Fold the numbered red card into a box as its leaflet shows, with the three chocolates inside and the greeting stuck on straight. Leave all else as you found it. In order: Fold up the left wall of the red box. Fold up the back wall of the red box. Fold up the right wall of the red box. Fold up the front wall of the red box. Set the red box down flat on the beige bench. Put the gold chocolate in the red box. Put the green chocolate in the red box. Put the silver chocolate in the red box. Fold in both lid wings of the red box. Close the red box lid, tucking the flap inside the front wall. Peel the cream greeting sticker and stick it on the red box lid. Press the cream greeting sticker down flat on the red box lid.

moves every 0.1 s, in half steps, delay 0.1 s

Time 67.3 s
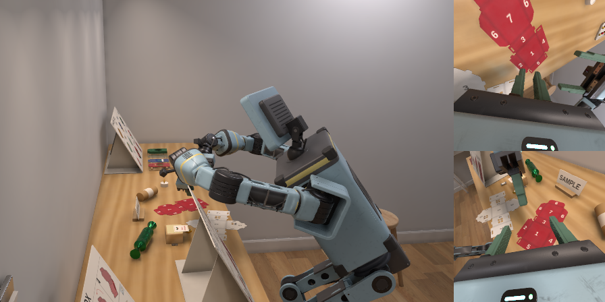C516 R468675726479550416403500525079e541658816 L464679702514582555520443580018e499637608

R501508492516494507520 L503498433490500503500
R503512485529488510500 L503496395483500504500
R505516478541482513500 L505496378478500505500e535476428
R506522472551476516500 L505498391481500505500
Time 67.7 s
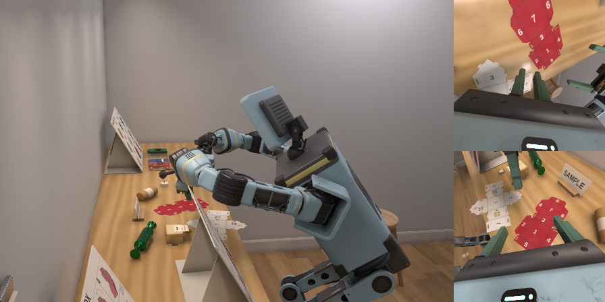C516 R468677722482565426402489514099e537653812 L465678682511588546521453586018e504634595

R507526471557470516500e455442444 L505498417485500504500
R508528468561464512500 L502500455490502500500
R508528468562460510500
R508530468561460505500
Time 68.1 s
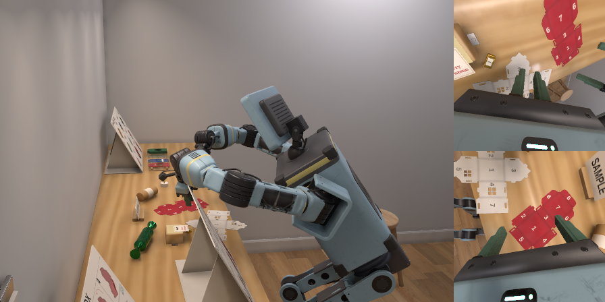C516 R470683716490590457404480480099e526641797 L466678671511591539523459589018e507632589

R506526469555460502500
R507522471550462498500
R507518477542468495500
R503514485530478496500
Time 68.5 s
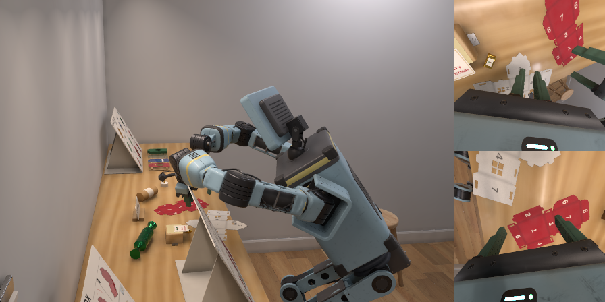C516 R471688710497599488413492451099e519636781 L466678671511591539523459589018e507632589

R502510490519486498500
R501504494509492498500
hold
hold
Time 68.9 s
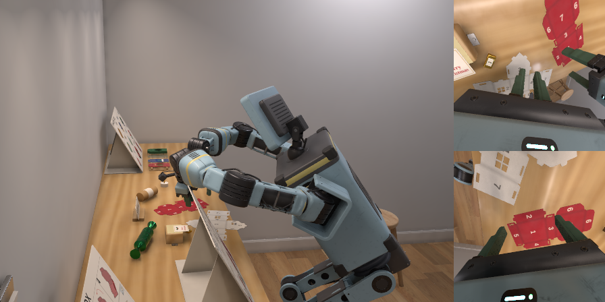C516 R471689708500600500418500442099e516634771 L466678671511591539523459589018e507632589

hold
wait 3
R502516499e503500503
R503534497
R502546496
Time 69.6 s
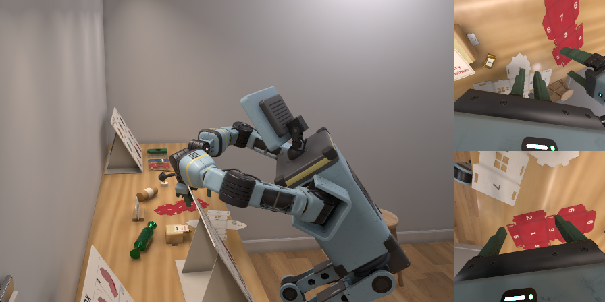C516 R472692708500600500418500442099e516634771 L466678671511591539523459589018e507632589

R500550497
R502542499
R500530500
R500520500
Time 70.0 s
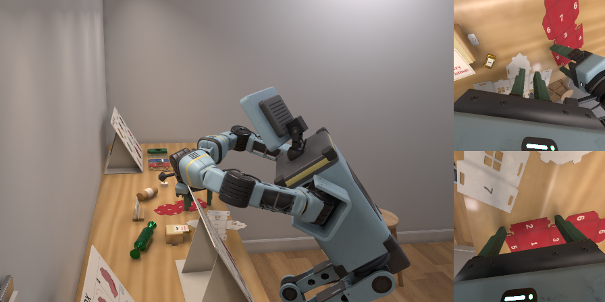C516 R472701707500600500418500442099e515639771 L466678671511591539523459589018e507633589

R500516500
hold
R500512500500500500494
hold
hold
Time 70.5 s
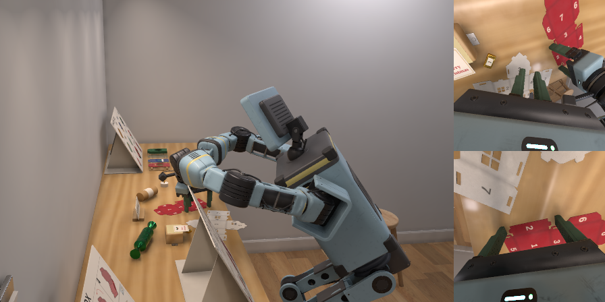C516 R472702707500600500418500442099e514640771 L466678671511591539523459589018e507633589

hold
hold
hold
R500514500500500503494
hold
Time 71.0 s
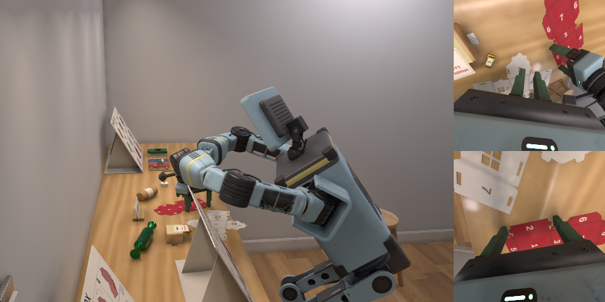C516 R472702707500600500418500443093e514640771 L466678671511591539523459589018e507633589

R498512501500500500492
hold
hold
R498512501501500502504
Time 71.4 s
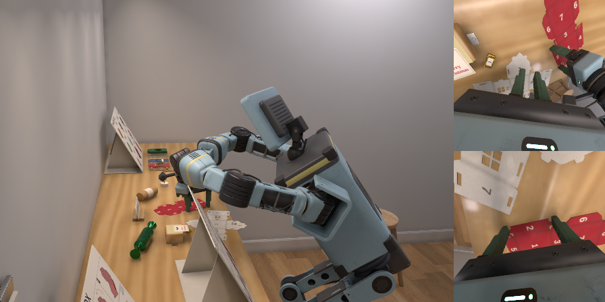C516 R472702707501600500418500443087e514640771 L466678671511591539523459589018e507633589

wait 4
R498508501
R498502501
R500494500
R500488500500502500500
R496486501498516501500
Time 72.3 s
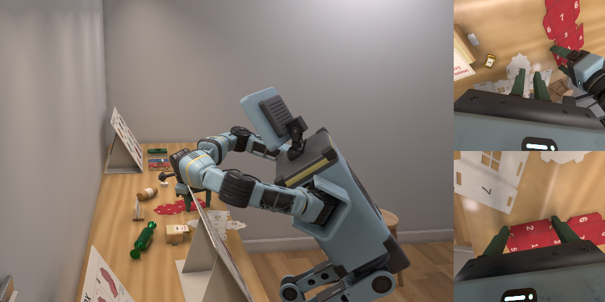C516 R472702707500600500418500443087e514640771 L466678671511591539523459589018e507633589

R488492502498536501500
R483494501500554500500
R480494501499564498500e500490487
R477490506494570499500e503488497
